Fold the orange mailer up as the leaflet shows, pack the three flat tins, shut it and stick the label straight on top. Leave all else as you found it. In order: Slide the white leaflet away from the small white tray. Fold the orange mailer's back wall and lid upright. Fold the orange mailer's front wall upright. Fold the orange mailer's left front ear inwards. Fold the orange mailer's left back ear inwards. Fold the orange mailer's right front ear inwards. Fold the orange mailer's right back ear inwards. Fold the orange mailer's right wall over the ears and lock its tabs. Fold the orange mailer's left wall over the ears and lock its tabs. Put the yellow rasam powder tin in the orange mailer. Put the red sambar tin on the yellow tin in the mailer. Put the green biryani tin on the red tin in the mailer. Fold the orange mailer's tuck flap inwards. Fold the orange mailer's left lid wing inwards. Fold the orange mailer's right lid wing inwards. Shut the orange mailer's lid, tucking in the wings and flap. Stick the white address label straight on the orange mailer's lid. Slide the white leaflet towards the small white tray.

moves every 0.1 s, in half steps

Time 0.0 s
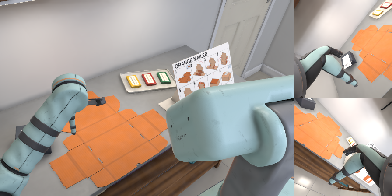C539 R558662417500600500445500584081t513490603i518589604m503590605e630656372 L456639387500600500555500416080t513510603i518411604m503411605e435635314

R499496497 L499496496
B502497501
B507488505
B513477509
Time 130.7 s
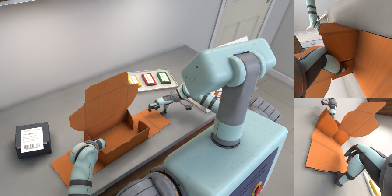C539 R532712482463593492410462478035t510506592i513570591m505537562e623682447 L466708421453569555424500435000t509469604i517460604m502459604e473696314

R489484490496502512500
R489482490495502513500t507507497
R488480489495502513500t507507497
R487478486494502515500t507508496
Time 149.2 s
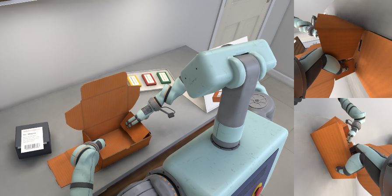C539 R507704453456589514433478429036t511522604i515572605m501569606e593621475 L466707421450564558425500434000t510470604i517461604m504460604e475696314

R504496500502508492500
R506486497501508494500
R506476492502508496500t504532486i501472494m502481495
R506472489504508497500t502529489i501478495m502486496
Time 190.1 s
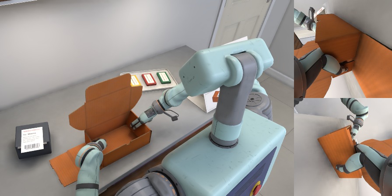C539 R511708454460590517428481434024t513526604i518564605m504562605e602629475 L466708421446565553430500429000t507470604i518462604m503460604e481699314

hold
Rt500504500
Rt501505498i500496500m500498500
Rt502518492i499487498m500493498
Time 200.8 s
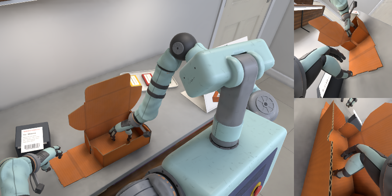C539 R494712438499599511400499496049t513508605i518569606m503570605e541600444 L438698391503594535456533416040t512487605i518435605m504434605e458679296

L501498503
hold
Ri503509500 Li499498500m500501500
Rt499499500 Lt500505501i498492502m500509496
Lt500514501i497484501m500522483
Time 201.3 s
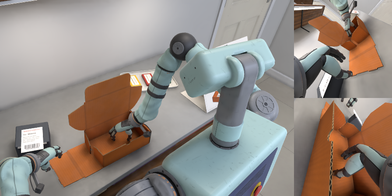C539 R494712437499599511400499496049t513509605i518570606m503570605e541600444 L437698392502594535456532416041t512488605i517432606m504437605e457679296

Lt500520499i496482499m501527467
Rt499498499 Lt500518498i496485497m501517467
Ri503510499 Lm501508478
Lm501502489
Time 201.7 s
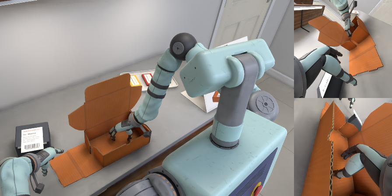C539 R495712438498599511400499496050t512508604i518570605m503570605e541600444 L438698392502594535456532416059t512509604i513412604m505463569e457679296

Lm500501495
Lm500500496
L499502502499498497500t500492500i500505501
Rt500500501 L498510504t500488497i500510498
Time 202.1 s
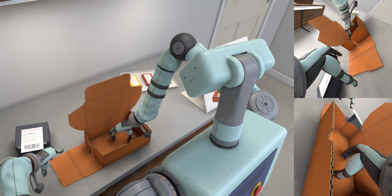C539 R495712438499599511400499496050t512508604i518570605m503570605e541600444 L437698392503594534457532416058t512509604i513413604m505464563e458679296

Ri503509501 L499514506498498495500t500485491i500511495
L497514505498498495500t500488488i500512488
L497514505498498495500t501492496i500507497
L497516505498498495500t500489499i501513497m500500498
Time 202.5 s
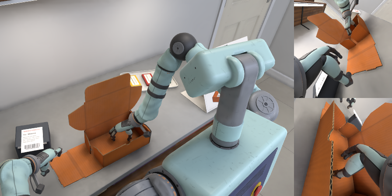C539 R495712437499599511400499496050t512508605i518570606m503570605e541600444 L437702393506594534459533415033t513492594i513429596m505464562e458680298

Rt501500500 L496516507498496495500t500499497i500501496m501500500
L496514507498496495500t500496498i501504498m500500499
Ri503510500 L497514505498498495500t501489497i502510497m500500498
L497514505498498495500t500503498i500498497m500500501
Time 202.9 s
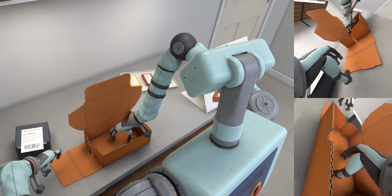C539 R495712438498599511400499496050t512508605i518570606m503570605e541600444 L436705394510594533463534414023t513485593i514436595m505464561e458681300

L497516505498498495500t500500499i500500499m500500501
Ri502510499 L497514505498498495500t500506498i499494498m500500502
L497516505t499505499i499495499
Rt501499500 L502520505
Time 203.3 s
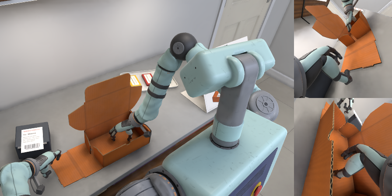C539 R495712438499599511400499496050t512508605i518571605m503570605e541600444 L436709395513594532465534413027t513488591i513433592m505464562e459683302

L506524505
L508524506500498500500t500501500
L508516506
L508506506
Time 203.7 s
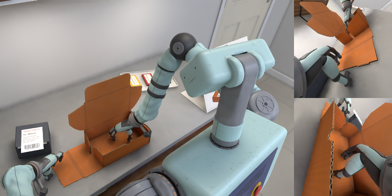C539 R495712438499599511400499496050t512508604i518571605m503570605e541600444 L437714396512594532466534413031t512491591i513430592m505464562e461685303

L510504507
L511504510
L511504510
L511502510t502501500
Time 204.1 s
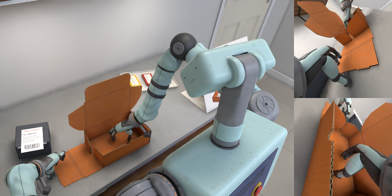C539 R495712437499599511400499495050t512508604i518571605m503570605e541600444 L439714398512594532466534412031t511491591i513430592m505464562e461685303

L512502511t503501500
Ri503509500 L512502511
Rt502500500 L512502511t504499500
Lt505498500
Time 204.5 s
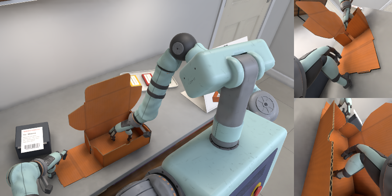C539 R494712437499599511400499496050t512507604i517570605m503570605e541600444 L440714399512594531465533412034t510493591i513430592m505464562e461685304

L510502507t506497500
L508498506504500497500
L508494506506500497500t507495499
Ri503511500 L510492507506498497500t506495499
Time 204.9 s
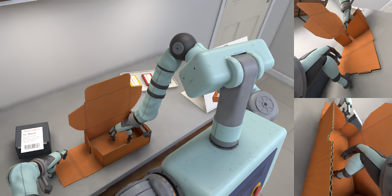C539 R494712437499599511400499496050t512507604i518570605m503570605e541600444 L440713399513594533465535413034t510494592i513430592m505464562e461685304

Rt502501500 L510490507506498497500t507494498
Rt503502500 L510486507509500496500t507493498
L511486508509500496500t507493497
L511488508507498495500t507493497
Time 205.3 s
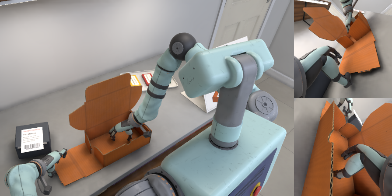C539 R494712438499599511400499496051t513507604i518570605m503570605e541600444 L441711399514592537465540415033t511493592i513430592m505464562e462686303

Rt502502501i503511500 L510490507t506493497
Rt502502501 Lt499501500
Lt496504501
Rt501500500i502508500
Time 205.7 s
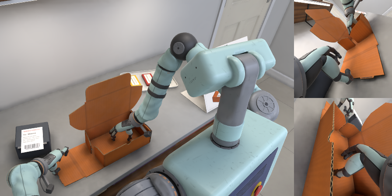C539 R495712438499599511400500496050t514509605i518572606m503570605e541600444 L442710400515591539467542416029t515488590i513430592m505464562e463686303

Rt501500500i502508500 L499500502
Ri502508500 L495502497496500503500t499501500
Rt501500500 L483508489488500505500
Ri502508500 L480516487487500504500
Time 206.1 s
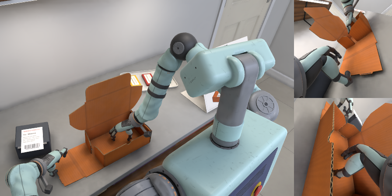C539 R495712438499599511400499496050t513508605i518572606m503570605e541600444 L440711398514593535466538414031t513491591i513430592m505464562e461685303

L488518494492500503500
L496514498
Rt500501500 L500506500
Ri502508499
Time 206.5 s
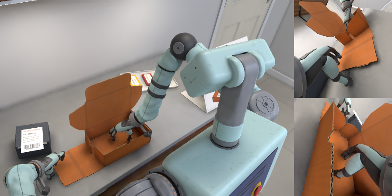C539 R495712438498599511400499496050t513508605i518571606m503570605e541600444 L439714397513594532466534413031t513490591i513430592m505464562e461685303

hold
Lt500501500
Ri502507500 L503502504
L506502505t500502500
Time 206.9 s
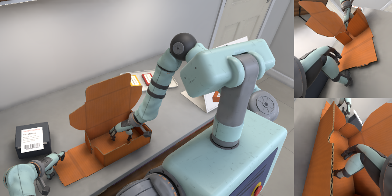C539 R495712437499599511400500496050t513508604i518572605m503570605e541600444 L439714397512594532466534412031t513490591i513430592m505464562e461685303

Ri502506500 L508502506
L510502507
L511502510
Ri503506500 L512502511
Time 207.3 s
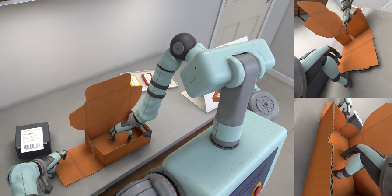C539 R495712437499599511400500496050t513508604i517571605m503570605e541600444 L440714399512594532466534412032t512491591i513430592m505464562e461685304

Rt500501500 L510500507505500498500
Ri503506501 L507494504512500495500t502499500
L504490502518500491500t503499500
L503488499526500489500t504498500
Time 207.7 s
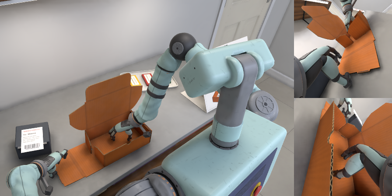C539 R494712437499599511400499496050t513507604i518570605m503570605e541600444 L441713399515591539467541415033t511493591i513430592m505464562e463687303

L504486500529500488500
L504484500528498490500
L505486503523498491500t504497499
L506488505514500494500
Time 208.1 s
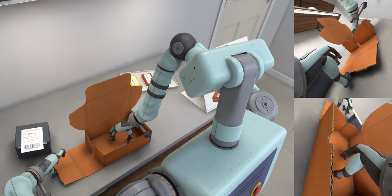C539 R494712437498599511400499496050t513507604i518570606m503570605e541600444 L441709399521580555471559425033t511492591i513430592m505464562e468691303

Rt501502500 L506490505t504497499
Ri503508500 L508496506504500497500t505497499
hold
hold
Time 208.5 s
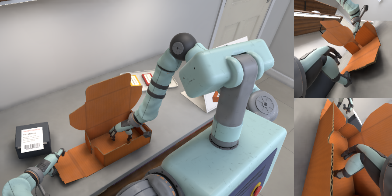C539 R494712437498599511400499496050t513507604i518570606m503570605e541600444 L441708399523578558471562427031t511491591i513430592m505464562e468691303

L509492509505498498500
L511486510509500496500
Rt501503500i503508499 L514482512509500496500t505498500
L516480513506500497500
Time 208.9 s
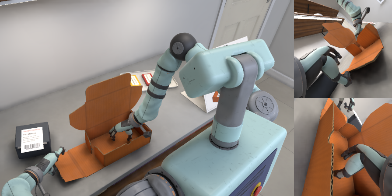C539 R494712437498599511400499496050t513508604i518570605m503570605e541600444 L441705399524576561471565430031t512491591i513430592m505464562e469691303

L517480516505500496500t506498499
L518480516506498497500
L522480518506498497500t506499499e515512510
Rt501502501 L518478516506500497500
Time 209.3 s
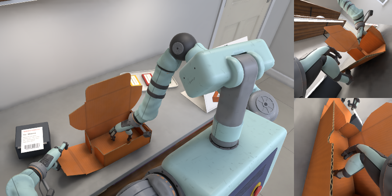C539 R495712438499599511400500496050t513509604i518572605m503570605e541600444 L445701402525573563473568432029t517489590i513430592m505464562e470692304

Ri503506501 L517478511509500496500t500501500
Rt500501501i502505501 L517480511514500494500
L519478512517500493500t499502500
L521478516514500494500t498502500
